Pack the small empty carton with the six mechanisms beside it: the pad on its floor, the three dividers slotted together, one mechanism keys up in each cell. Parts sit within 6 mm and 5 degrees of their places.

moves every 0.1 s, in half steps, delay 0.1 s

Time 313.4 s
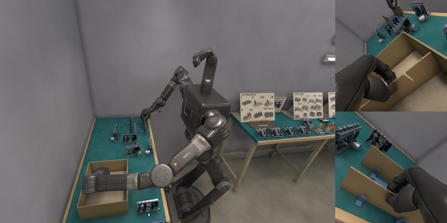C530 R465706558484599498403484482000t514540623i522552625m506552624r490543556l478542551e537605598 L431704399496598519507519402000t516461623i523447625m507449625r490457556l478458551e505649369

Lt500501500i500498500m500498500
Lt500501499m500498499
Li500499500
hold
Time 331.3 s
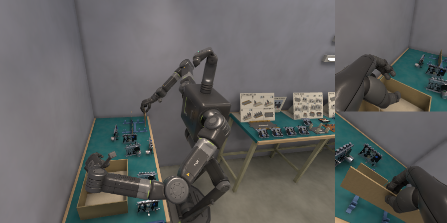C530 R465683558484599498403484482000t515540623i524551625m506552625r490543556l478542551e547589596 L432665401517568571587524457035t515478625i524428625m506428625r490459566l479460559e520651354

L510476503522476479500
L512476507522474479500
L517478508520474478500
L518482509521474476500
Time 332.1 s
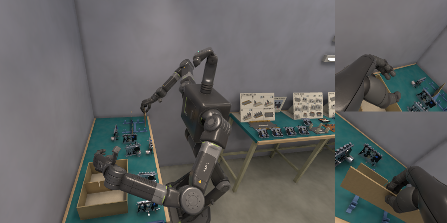C530 R465683558484599498403484482000t515540623i524551625m506552625r490543556l478542551e547589596 L438657406504540591600502495035t515478625i524428625m506428625r490459566l479460559e536655347

L525500520522474479500e544496476
L526502518522474479500
L526504518522476479500
L527506521521474476500
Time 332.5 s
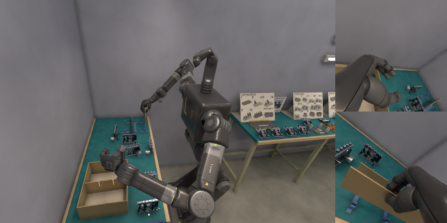C530 R465683558484599498403484482000t515540623i524551625m506552625r490543556l478542551e547589596 L443657410492527596598487512035t515478625i524428625m506428625r490459566l479460559e544654342

L528508522521474476500
L528512522522474479500
L527516521522476479500
L522524517522476479500
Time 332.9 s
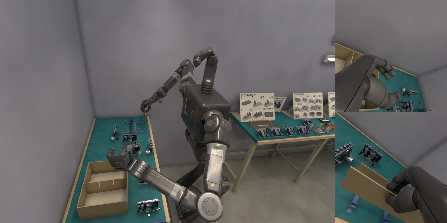C530 R465683558484599498403484482000t515540623i524551625m506552625r490543556l478542551e547589596 L448659415478515596592470526035t515478625i524428625m506428625r490459566l479460559e551653339

L516528512519478479500
L508528506515482484500
L503520500511486489500
L500512497
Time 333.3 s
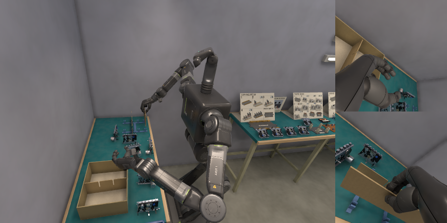C530 R465683558484599498403484482000t515540623i524551625m506552625r490543556l478542551e547589596 L450663417467508594584457533035t515478625i524428625m506428625r490459566l479460559e555659343

hold
L497500498
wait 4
R497500498 L497500498
hold
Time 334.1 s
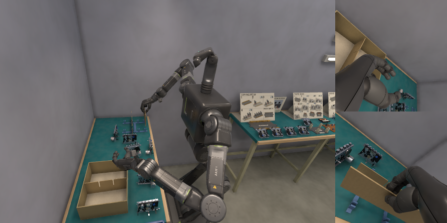C530 R465683558484599498403484482000t515540623i524551625m506552625r490543556l478542551e547590596 L450664417466507594583456534035t515478625i524428625m506428625r490459566l479460559e555659343

L497500498
R498498499
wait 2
R497498498
R489496491
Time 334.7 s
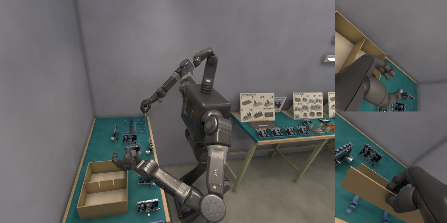C530 R465684558484599498403484482000t515540623i524551625m506552625r490543556l478542551e546590596 L449664417466507594583456534035t515478625i524428625m506428625r490459566l479460559e555659343

R475494477500500503500
R457488461e465526506
R442482444499498504500e458542508
R430476427498496506500e448558508
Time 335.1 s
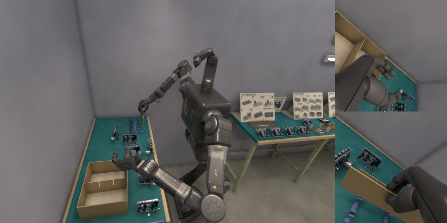C530 R457682551482598497403482482000t515540623i524551625m506552625r490543556l478542551e540594597 L449664417466507594583456534035t515478625i524428625m506428625r490459566l479460559e555659343

R423468414499496507500e433568504
R421456397498496509500e420572498
R424446386498494509500
R433438378498490509500
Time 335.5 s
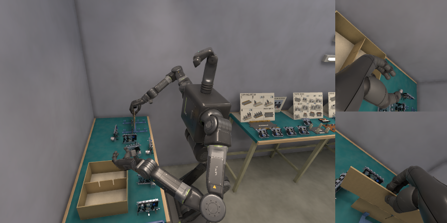C530 R442674532477597495405477479000t515540623i524551625m506552625r490543556l478542551e525608596 L449664417466507594583456534035t515478625i524428625m506428625r490459566l479460559e555659344

R444432374498488509500
R460428374497488510500e400542459
R474424375497486510500e404528454
R486426385497484510500
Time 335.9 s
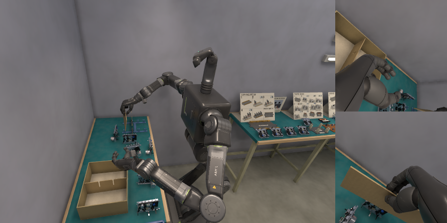C530 R433660507472596491409471471000t515540623i524551625m506552624r490543556l478542551e505617589 L449664416466507594583455534035t515478625i524428625m506428625r490459566l479460559e555659344

R499432398497484508500
R507442417498486506500
R511454437498488506500
R507472462498492503500
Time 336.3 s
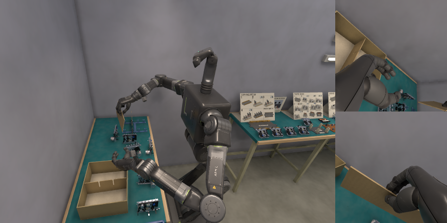C530 R433648489469594487413466463000t515540623i524551625m506552624r490543556l478542551e493619580 L449664416466507594583455533035t515478625i524428625m506428625r490459566l479460559e555659344

R505486484499496502500
R502496497
hold
hold
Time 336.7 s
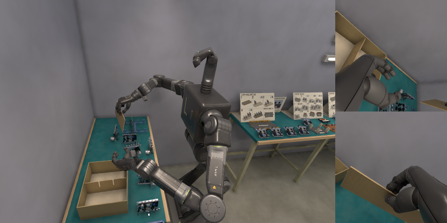C530 R434647487469594486414466462000t515540623i524551625m506552624r490543556l478542551e491619579 L449664416466507594583456533035t515478625i524428625m506428625r490459566l479460559e555659343

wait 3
R502498501
hold
hold
R502500491494502495500
R501502483486504489500
R501502473478506483500
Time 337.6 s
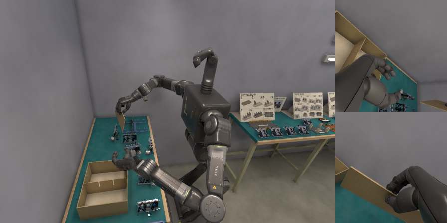C530 R434647486471594484413466463000t515540623i524551625m506552624r490543556l478542551e491620579 L449664416466507594583456534035t515478625i524428625m506428625r490459566l479460559e555659343

R500502467472508481500
R499502466469508478500
R498504468467508477500
R499504469467508477500
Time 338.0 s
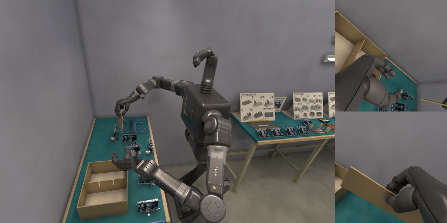C530 R434648479483593467407473474000t515540623i524551625m506552624r490543556l478542551e489622577 L449664416466507594583456534035t515478625i524428625m506428625r490459566l479460559e555659343

R501504470466510478500
R500504472467510477500
R500504472466510476500
R500504472467508477500
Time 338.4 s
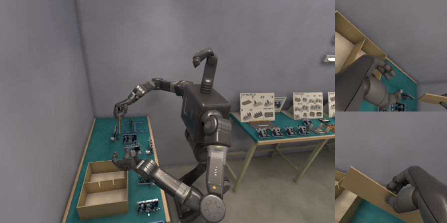C530 R434649472495585447402484485000t515540623i524551625m506552624r490543556l478542551e488626575 L449664416466507594583456533035t515478625i524428625m506428625r490459566l479460559e555659343

R501506473467508477500
R501506473467510477500
R501506473467510477500
R501506473466510478500
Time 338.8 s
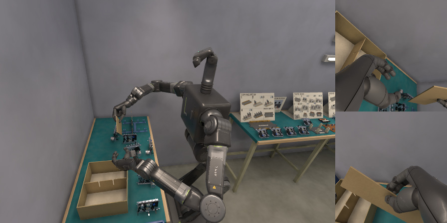C530 R435650466504571429400498493000t515540623i524551625m506552624r490543556l478542551e488630574 L449664416466507594583455533035t515478625i524428625m506428625r490459566l479460559e555659343

R501506473465510477500
R502508471466508476500
R501506470467508477500
R501508470467508477500
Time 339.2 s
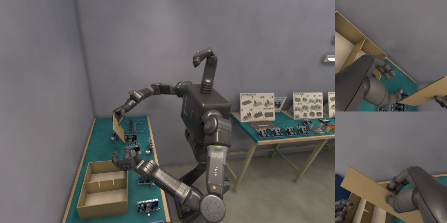C530 R435651460509551415401514498000t515540623i524551625m506552624r490543556l478542551e489636571 L449664416466507594583456533035t515478625i524428625m506428625r490459566l479460559e555659343

R502508468467510477500
R503508467467510477500
R504508465467510477500e503540477
R504508465469508478500
